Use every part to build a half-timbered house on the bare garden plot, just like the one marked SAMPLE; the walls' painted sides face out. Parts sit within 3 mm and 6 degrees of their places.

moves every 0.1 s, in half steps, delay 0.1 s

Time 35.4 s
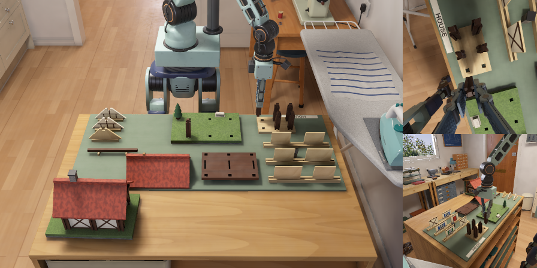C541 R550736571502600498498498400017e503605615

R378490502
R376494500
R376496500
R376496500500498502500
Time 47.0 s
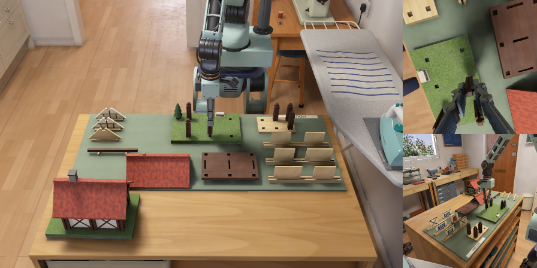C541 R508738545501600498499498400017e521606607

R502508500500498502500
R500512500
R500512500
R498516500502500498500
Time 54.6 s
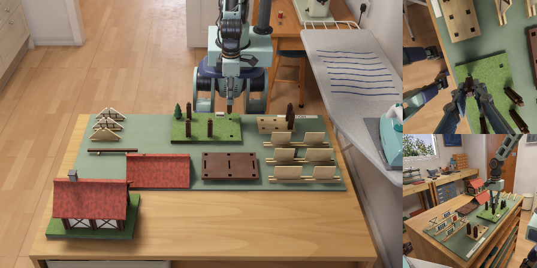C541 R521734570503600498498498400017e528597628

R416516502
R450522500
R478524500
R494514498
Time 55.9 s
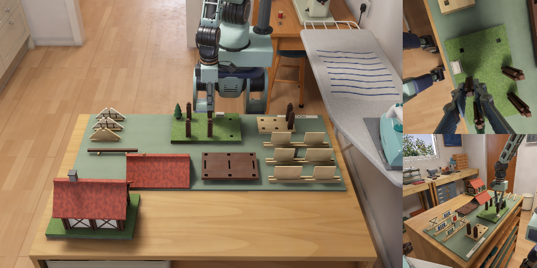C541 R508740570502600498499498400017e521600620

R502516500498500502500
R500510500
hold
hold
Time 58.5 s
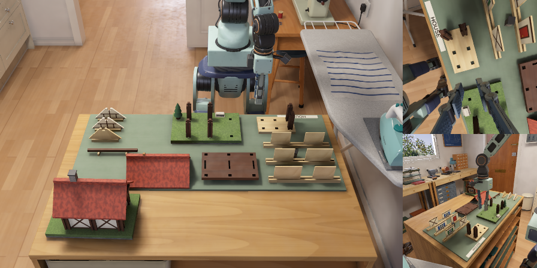C541 R559727562500600498498498400030e537598622

R614516482
R596514484
R566518488
R534522494e522512482
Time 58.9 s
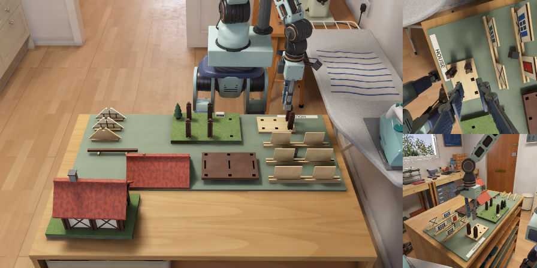C541 R582731559500600499498499400030e545603613

R512514498
hold
hold
hold
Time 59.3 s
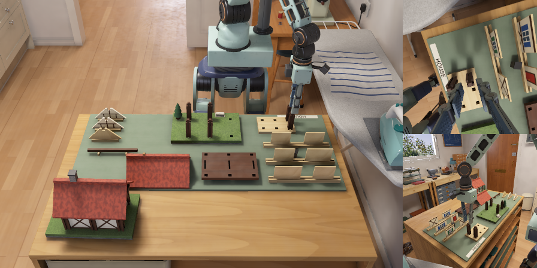C541 R585733558501600498498498400030e546604612

R500514498
R500528500
R498542500
R498546500
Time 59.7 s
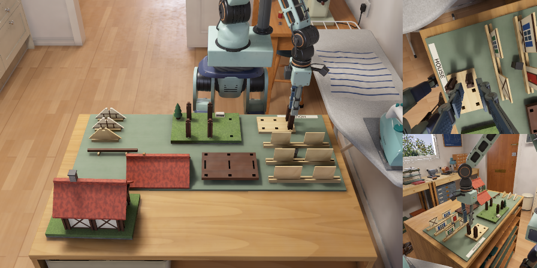C541 R585737558501600498499498400030e548606608

R500538500
R500524500
R500512500
hold
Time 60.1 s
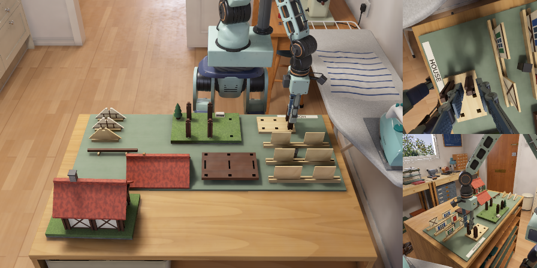C541 R585745558501600498498498400030e549608605

hold
hold
R500498502500500500481
hold
R500500500
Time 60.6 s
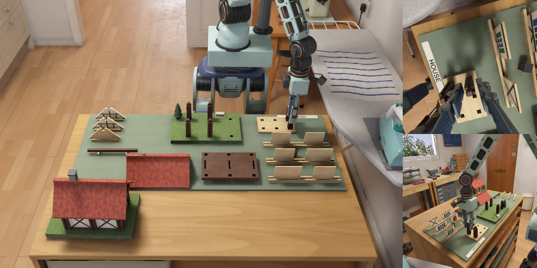C541 R585745558501600498498498400025e549608605

hold
hold
hold
R500500500500500500492
hold
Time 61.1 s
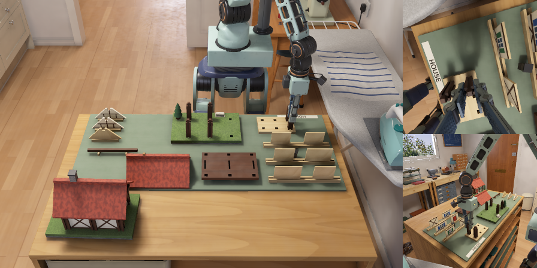C541 R585745558501600498498498400017e549608605

hold
R500488500
R496474498
R478466494
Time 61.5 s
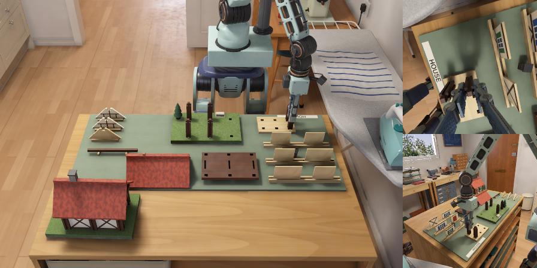C541 R585743558501600498498498400017e548607606

R452468490
R420480482
R396490478
R386496474500500500500
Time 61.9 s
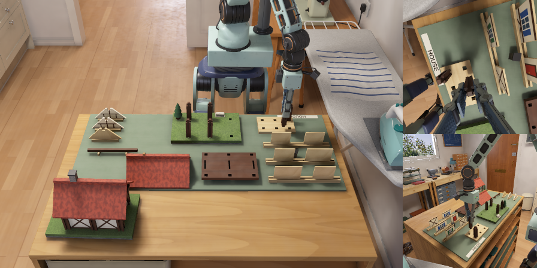C541 R572737555501600498499498400017e540604610

R382496474
R382496474
R384496474
R396498478500498502500
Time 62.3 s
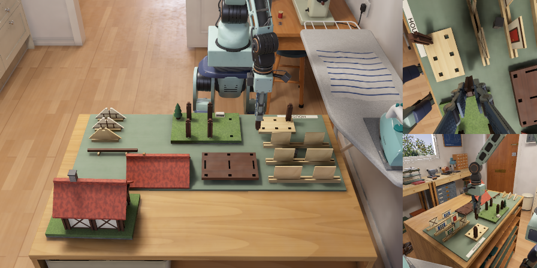C541 R546736549502600498499498400017e530604610

R410502480
R438508486
R466514492
R486510496
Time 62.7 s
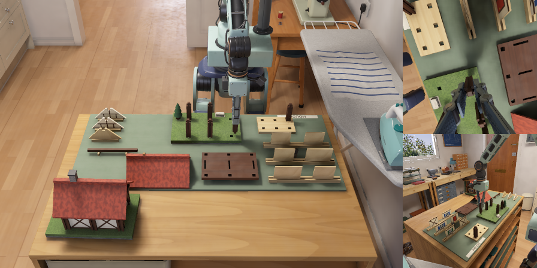C541 R529738545502600498499498400017e524605607

hold
hold
hold
R500504500500500498500
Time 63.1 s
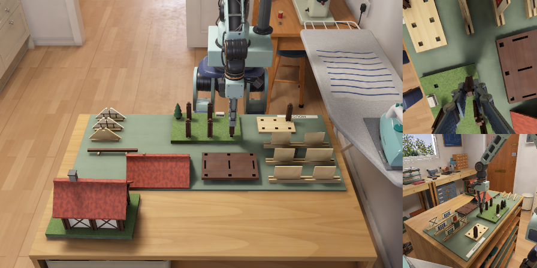C541 R528738545501600498499498400017e524606607

R500508500
R500512500502500498500
R500514500
R502516500500500502500
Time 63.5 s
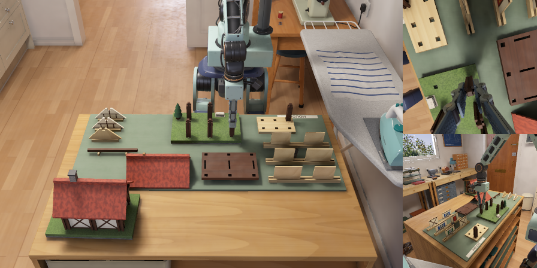C541 R528741545502600499499499400017e523607605

R502516500498500504500
R502510500
hold
hold
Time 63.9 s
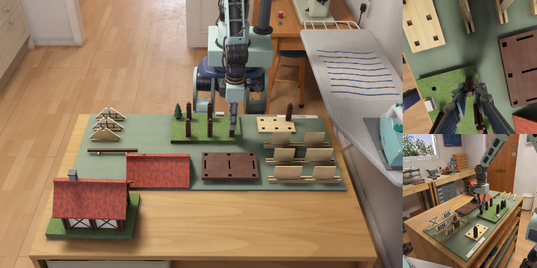C541 R528743545500600498500498400017e524607604

R500502500500500500514
hold
hold
hold
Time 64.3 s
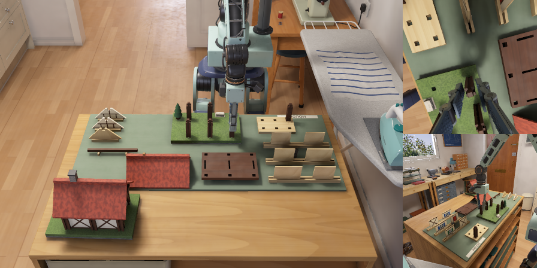C541 R528743545500600498500498400031e524607604

hold
hold
R500482500
R500462500
R500442500
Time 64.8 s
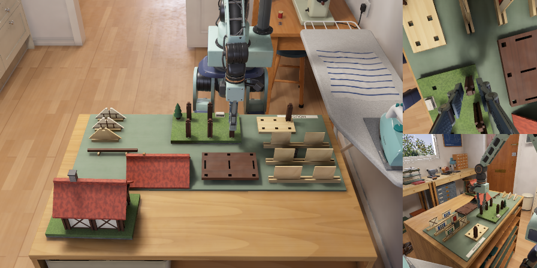C541 R528739545500600498500498400031e524606607

R506432502
R532426512
R562436528
R590468540
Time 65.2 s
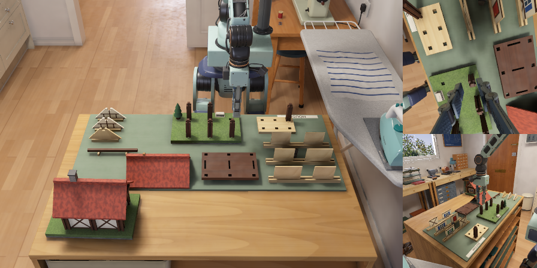C541 R535724548500600498500498400031e528600618

R606504546502502500500
R614520548502502498500
R614520550
R612520552
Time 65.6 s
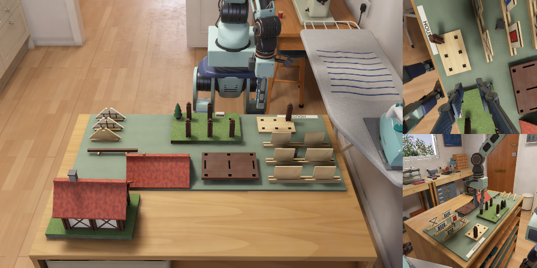C541 R559726559501600498499498400031e535598622

R612520550500502498500
R602520544
R588518538500500498500
R558520524
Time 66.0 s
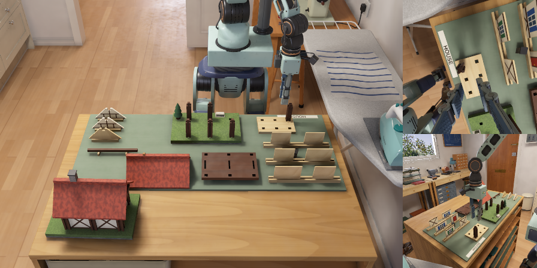C541 R581730569501600498498498400031e542599621

R530520514
R510514504
hold
hold
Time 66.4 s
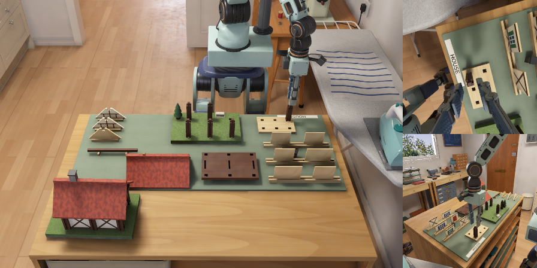C541 R585733571501600498498498400031e544600618

hold
R500512500
R500528500
R500540500
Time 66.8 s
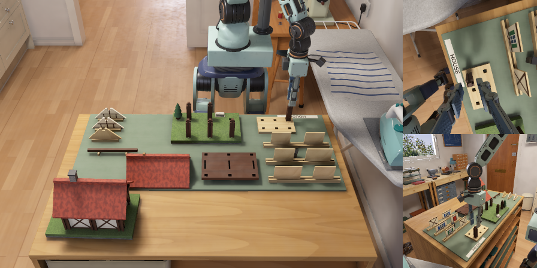C541 R585736571502600498498498400031e545601616

R500546500
R500538500
R500526498
R500512500
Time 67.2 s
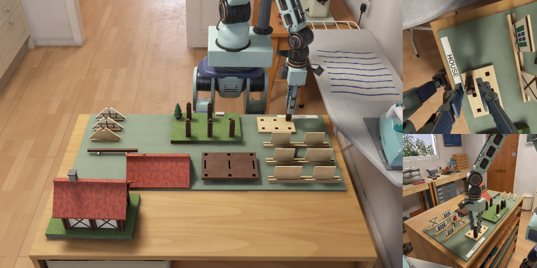C541 R585744571502600498498498400031e547604610

hold
hold
hold
R500500500500500500480
hold
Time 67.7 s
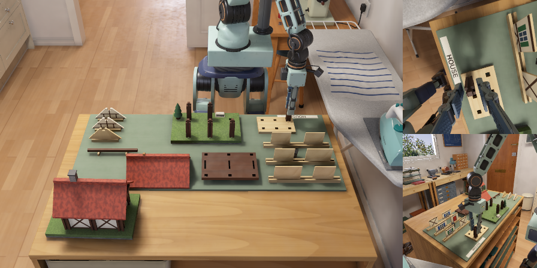C541 R585745571502600498498498400028e547605610

hold
hold
hold
hold
R500500500500500500492
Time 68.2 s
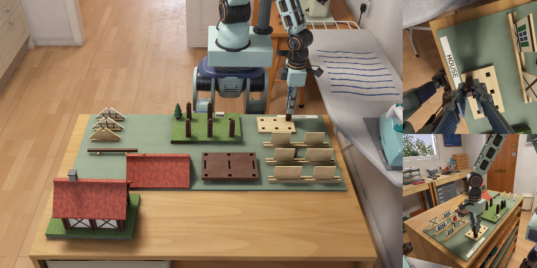C541 R585745571502600498498498400017e547605610

hold
hold
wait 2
R500486500
R496472500
